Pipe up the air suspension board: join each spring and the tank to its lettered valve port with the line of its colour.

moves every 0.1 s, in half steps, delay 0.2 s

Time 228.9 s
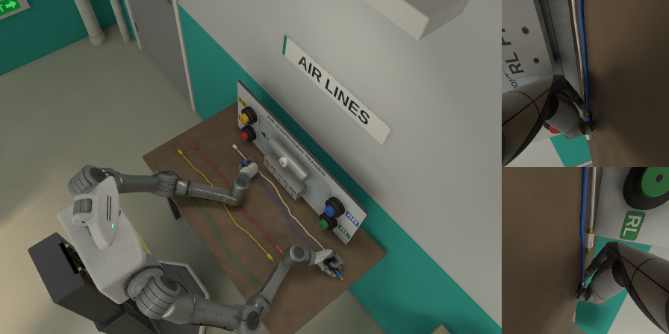C560 R596921363563552443568499574008t515532636i517564636m507547581r489543571e497877306 L494921496461552575412502453008t516467634i516434637m507453580r490457571e407880445

Rt502512498 Lt502481495i505525491m500500498r499500499
Rt502517495i502485495m500500499r500500499 Lt504464485i508541478m500500496r499500497
Rt505536486i507467485m500500497r500500497 Lt507453474i512552465
Rt508551473i511453470m500500496 Lt506458476i510552465m500500497r500500497
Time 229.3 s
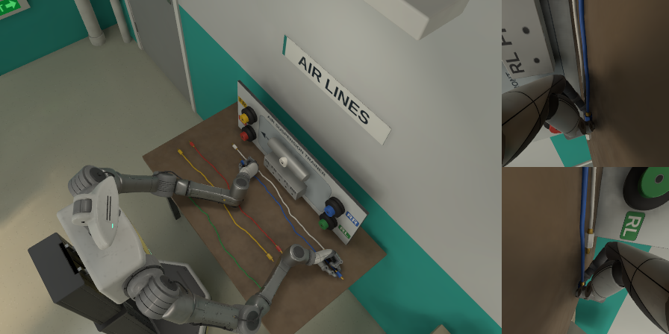C560 R596921363563552443568499574007t515533636i517563637m507547580r489543571e497877306 L494921496461552576412502453003t516463633i518435638m507453579r489457570e407880445

R501524494501500504500t508553469i512450465r500500497 Lt506460477i512552466m500500497r500500497
Rt508552470i512450466m500500497r500500497 Lt505461477m500500497r500500497
Rt508551470m500500497r500500497 Lt505462477i512553466m500500497r500499497
Rt508550470m500500497r500500497 Lt505462477m500500497r500499497
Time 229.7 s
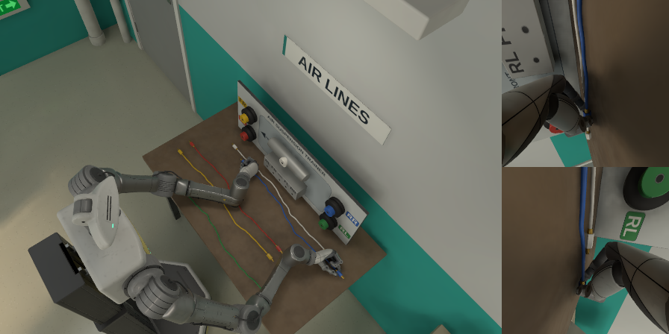C560 R596921363563552443567499574001t516538635i517562637m507547577r489543568e497877306 L494921496460552575412501453000t517457632i517435637m507453575r489457566e407880445

Rt508549470m500500497r500501497 Lt505462477m500500497r500499497
R499522496t507549470m500500497r500501497 L497522503t505462478m500500497r500499497
R499518496t507549471m500500497r500501497 L497518503t505462478m500500497
R500512497t507548471m500500497e503496495 L496512501t505462477m500500497r500499498
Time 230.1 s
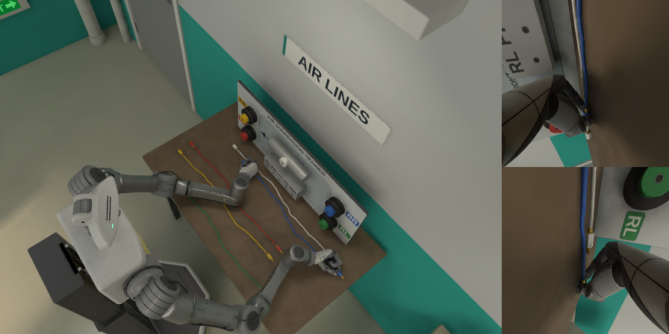C560 R596921363563552443567499574000t517539634i517563637m507547573r489544564e497877306 L494921496460552575412501453000t518457632i516434637m507453571r489455562e407880445

R499504496t507548471m500500497r500501498 L494504499t505462477m500499498r500498499
R492492494t507548471m500501497 L492492494t505463478m500499498
R478478489t507548471r500501499 L483478483t505463478
R470468488t507545473i513445465r500501499 L480470475t505464478
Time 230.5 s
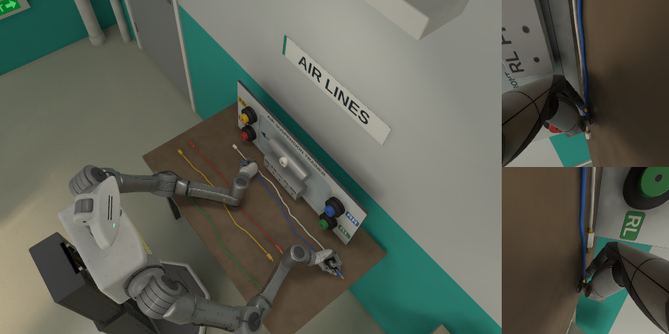C560 R596921362563553443567500574000t517541634i517564637m507548569r489545561e497877303 L494921496460553575412500452000t518456631i516433637m507452568r489454560e406881445

R469468487t505539477i512447468 L477470475t504467482i511552470
R478478492t506542474i513443463 L483480483t505464478i513555465
R489492499t505540477i512445467 Lt504468482i511552470
Rt503533483i510451474m500501498r499501499 Lt503468482i511551470
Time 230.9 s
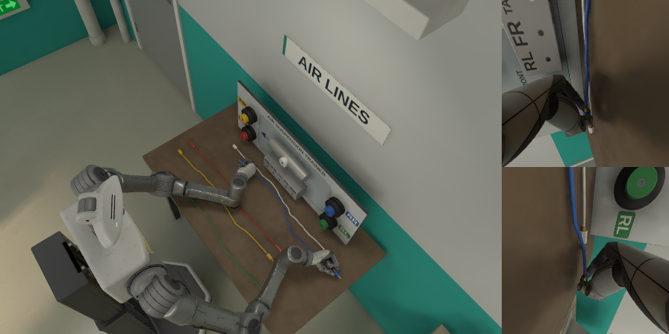C560 R591916360562554443567500574000t517543634i516567637m507549568r489546560e495877297 L490916491460554574412500453000t518456631i516433637m507451568r489453560e401883445

R498500501t502525489i508457480r499501498 Lt502475488i509545477m500499499r500500499
Rt501517493i507464485 Lt501483493i507538484m500499498r500499498
Rt501519493r501500500 Lt500487495i506533487m500500499r500500499
Rt502524490i506469487m500499501r500500501 Lt501484494i506531488
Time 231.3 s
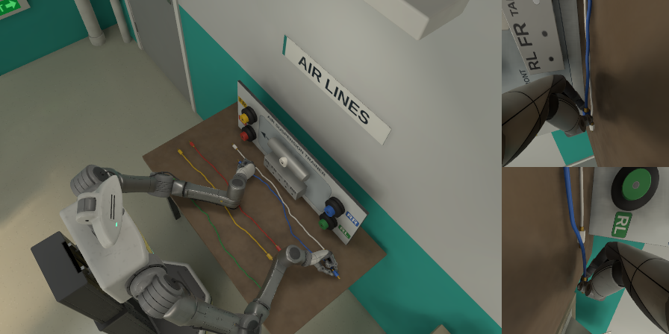C560 R591915360562554443568500574000t517542634i517566637m507549566r488547559e495877297 L490916491459554574412500452000t518457632i516434637m507451567r489453560e402883445

R494496499t503527490i505473489 L494496499t502479492i504525490m500500501
R482488494t503527490i505475490r500500501 L481488495t502478491i504522491m500500501r500500501e488502510
R464476488t503525490 L461476490500498500500t503479492i504522492
R440462487500502500500t503525491i505475490 L436464485t502480493
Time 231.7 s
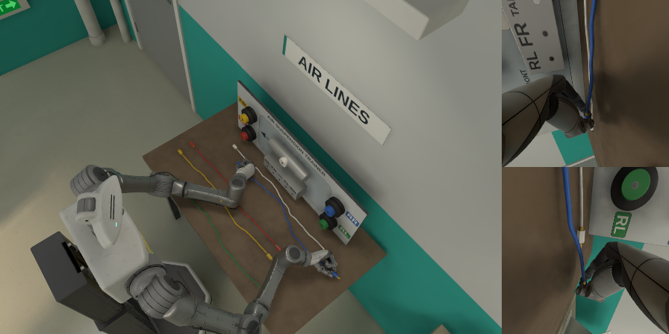C560 R590915360562554443568500574002t516538635i517562637m507549567r489547559e495877296 L490915491459554574412500452002t516463633i519439637m507451567r489453559e400883446

R422454486t503526490i505474489 L416456486500496500500t504477491i498526489
R410454494499504498500t504530488i506470487 L404456493500494500500t505474489i493529485
R406458502t504533485i507466484e478514489 L399460503501494502500t506471487i495533483
R405466510497504500500t504536483i507463482 L398468511501494502500t507467484i505536481
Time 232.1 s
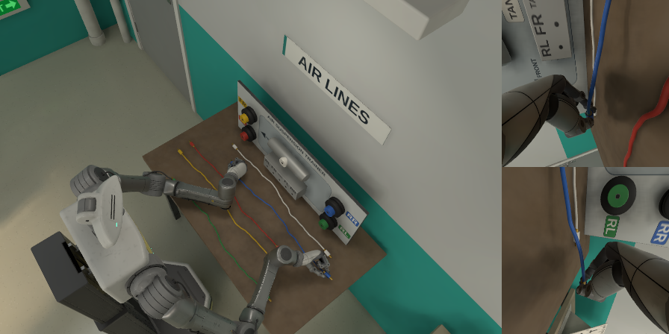C560 R576907357562554443568500573001t516538635i517562637m507549567r489547560e489880289 L475907488459554573413500451000t517461633i524438637m507451567r489453560e386888449

R406472515498506501500t505540481i508460479 L396472515501494502500t508464481i508538479e423506519
R403476520t506542478i509457476 L396478518501494502500t508462480i508539479e418502520
R401480524499504498500t506542478 L394482522501494502500t508463481e416500514
R401488527499504498500t506541478 L394488525500492503500t508465482e414496511
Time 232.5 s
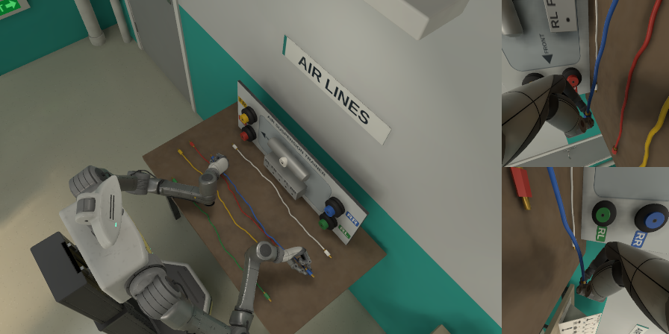C560 R556900359560554441570500572001t516539635i517562637m507549567r489547560e484884289 L453900490457554572414500448000t517461633i517438637m507451567r489453560e368890453

R402496528t505540479 L395496526e410492509
R403508530498504501500t505540479 L399508528500494500500e406490505
R407522529498506501500t505540479 L402520528500494500500t507468485i507536482e405488500
R417538529t505540479 L411536526501494502500t506476490i505528488r500500499e410486494
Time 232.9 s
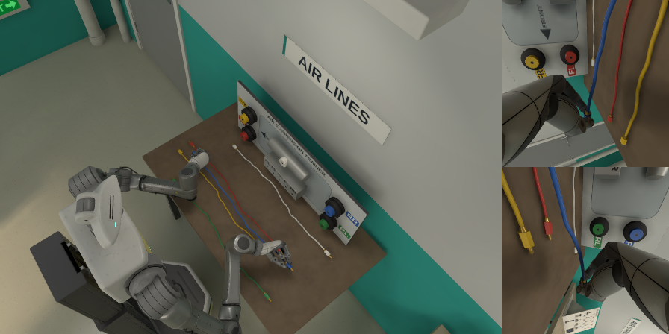C560 R535898365560554440571500571000t517539635i517562637m507549567r489547560e476890295 L430898495454554570416499445000t517461633i517438637m507451567r489453560e347888454

R429554527500504500500t505540479e428534533 L422552522501494502500t506482494i503520493m500500499e423486488
R450566518500504500500t505540479e428530523 L444564517t506482493i503519493
R468568511t505537483i508460479e455518508 L465568511500496500500t506482493m499500500
R485558504t504532486i507465483e480506501 L483558504t507482493m500500501r500500501
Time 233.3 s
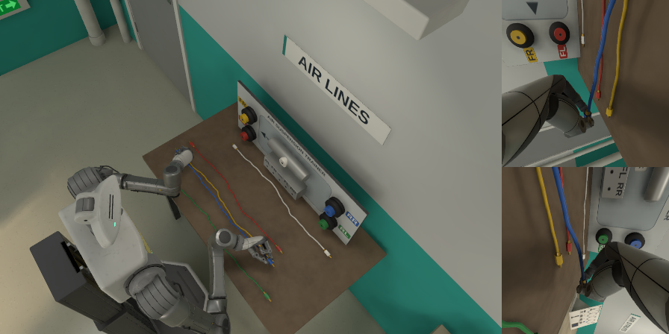C560 R518908371557554438573500568000t517539635i517562637m507549567r489547560e462897301 L412908501451554568419499442001t517462633i517437637m507451567r489453559e330886452

R496544501t505535483i508462480 L494542499t507482494
R499528498t506540480i509459478 L500526497t507481493i504523492
R497516497t505532486i507466484 L499516496t507482494i504521493
Rt503524491i505474489m500501499r500500499 Lt507482493i503520493
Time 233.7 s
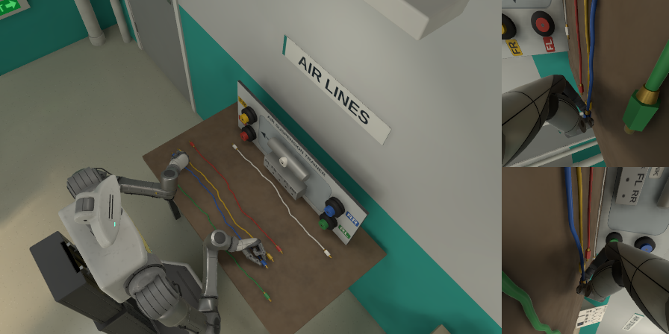C560 R515919372557553438574500568000t517539635i517562637m507549567r489547560e459898301 L409919502450554568420499441001t517461633i517437637m507451567r489453560e328886450

R499500498t503522492i504477491m500501500 L499500498t507482493
Rt503522492 Lt507478491i503525490
Rt503522492m500500501r500500501 Lt507482493i503521492
Rt503522492 Lt507481492i502523491
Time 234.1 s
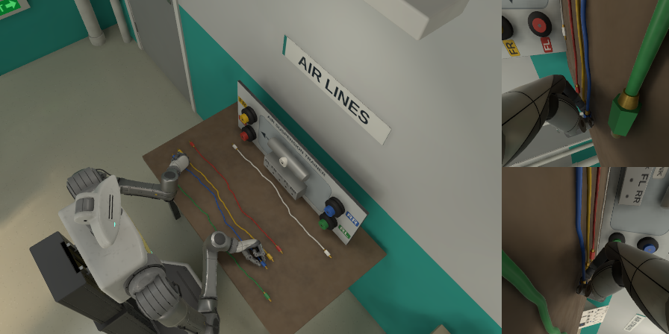C560 R515921372557554438573500568002t516538635i517562637m507549567r489547559e459898301 L409920502450554568420499441001t517461633i518437637m507451567r489453560e328886449

Lt501481493i500530487
R502500499 Lt501483494i505529488
R502500496 Lt501484494i505527489
Lt501479492i505529487
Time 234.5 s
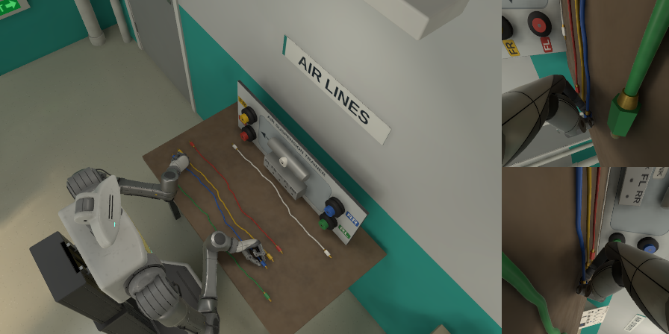C560 R515921372557554438573500568002t516538635i517562637m507549567r489547560e459898301 L409921502450554568419499441001t517461633i517437637m507451567r489453560e328886449

R500500497t503522492 Lt501474490i505532485
Rt503522492 Lt502470487i506535482
Rt503521493i504477492 Lt502468486i507536481
Rt502510497i502489497 Lt501484494i503519493
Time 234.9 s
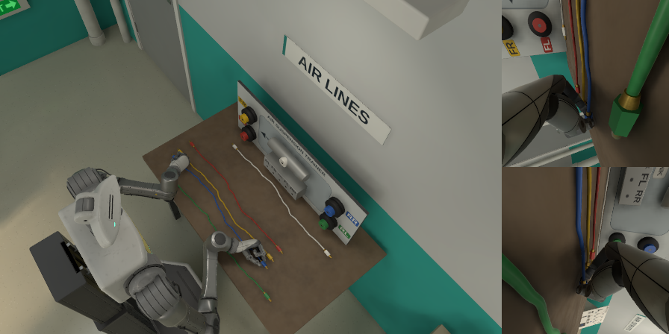C560 R515921372557554438573500568002t516538635i517562637m507549567r489547560e459898301 L409921502450554568419499441002t516463634i517439637m507451567r489453560e328886449

Rt500500499i499500500 Lt500501500i500499500
R499502498t500499500i499501500 L497498500
R500498497 L498494501t500501500i500499500
R500488497i500501500 L498486501i500499500
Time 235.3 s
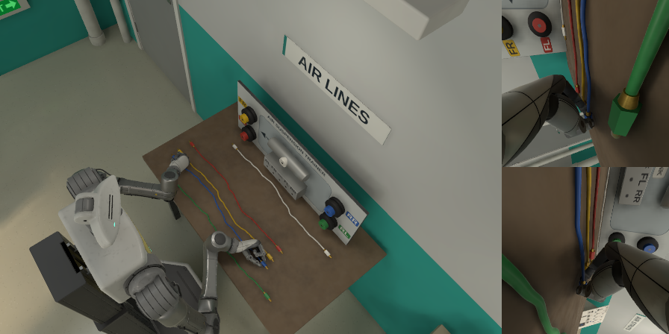C560 R515921372557554438573500568004t516536635i517563637m507549567r489547560e459898301 L409921502450554568419499441004t516464634i517438637m507451568r489453560e327886449

R502480499t500500499i500502500 L500476500t500501500i500499500
R514474499500498500500t499496499i499505498m500499501r500499501 L513472500500504500500t499505500i499495499m500501501r500501501
R531474500500496500500t499493499i499508497m500498504r500498505 L533474502500510500500t498510500i499489498m500502504r500502505
R554478503500492500500t499491499i499509498m500498508r500497507 L559478506502516499500t498511500i499488498m500502508r500501505
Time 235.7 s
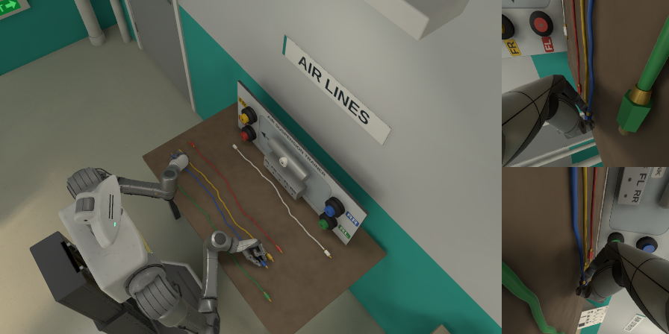C560 R516917372558554438573500568006t516535635i517565637m507549568r489547560e460898301 L410917503451554568419499442007t516466634i517435637m507451568r489453560e328886451

R574482509500488500500t499491500i500509500m500499505r500497507e553480495 L581482511502522499500i500491499m500501505r500501506
R587486512500488500500t499495500i500505501r500499506e560476495 L591486514500524500500t500503500i500497500m500500503r500501506
R591488514502488499500t500499500i500502500m500499504r500500504e558474499 L594488517500526500500t500499500m499500506
R591488514502488499500m499500506e554472500 L595488518500526500500r500502504
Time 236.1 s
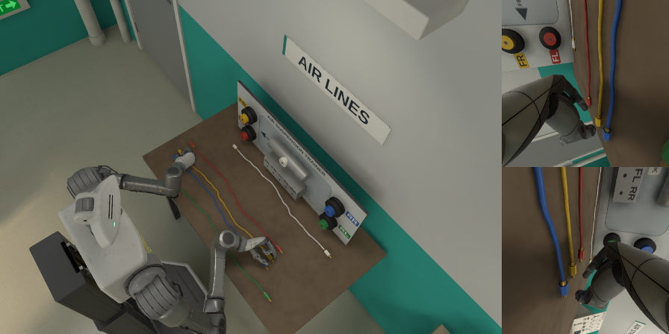C560 R529914374561554442569501573020t514526634i516575635m507547574r489543568e470894300 L423914505460554574412499452022t514476634i516424635m507453574r489455566e337885456

R589490515500486500500m500500502e552470501 L595490518499526498500t500498500
R591490516500486500500m500500502r500500501e552470504 L595490521499526498500
R591492516503486500500i500499500m500500502e551470505 L595492521500528497500
R591494516503486500500e549468506 L596494520500528497500
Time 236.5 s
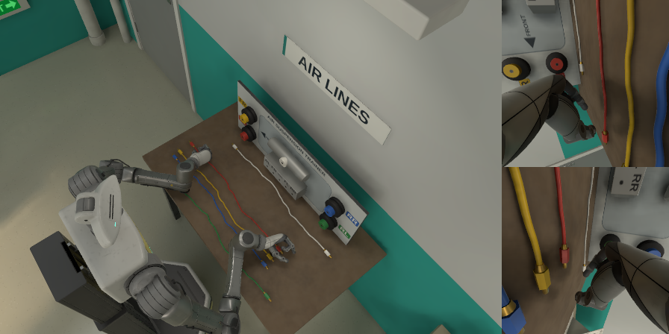C560 R552912378567553448561501579020t515526634i516576635m507547578r489544571e482888301 L448912510475554581404499471020t514475634i517424635m506453580r489457571e350883463

R591496516502486499500e547468510 L595496521499526498500
R588502516502486499500e544468516 L592502521499526498500
R584508517501488502500e538470518 L586508520499526498500
R570508513501490502500 L571510517499524498500
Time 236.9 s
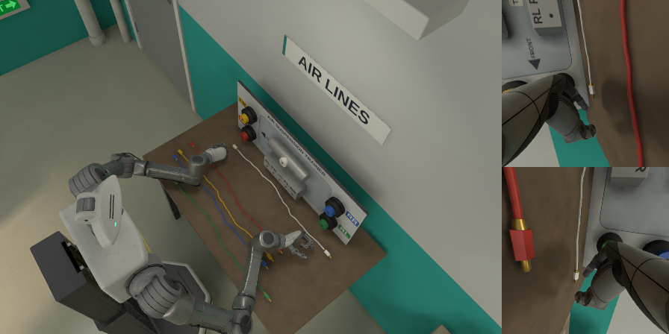C560 R572911382571553454553501585019t515526634i516576635m507546580r489544571e492881303 L469911515491554584400499490020t514475634i517424635m506453580r489457571e362879469

R546510509502492499500 L549510512499518498500
R522506505502494499500 L526506507
hold
R499500498 L499498498500502500500
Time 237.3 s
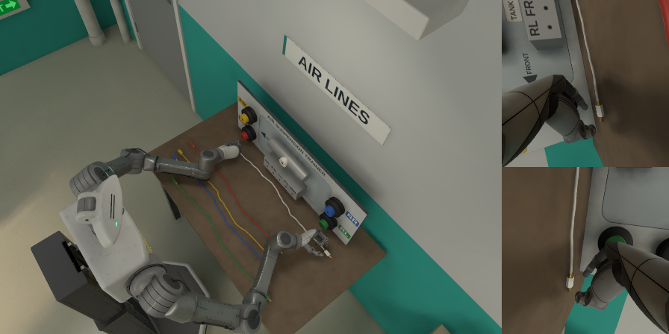C560 R584914385574553458549501587019t515526634i516576635m507546580r489544571e496877306 L482914518501554584400499502020t514474634i517424635m506453580r489457571e370876471

hold
hold
hold
hold
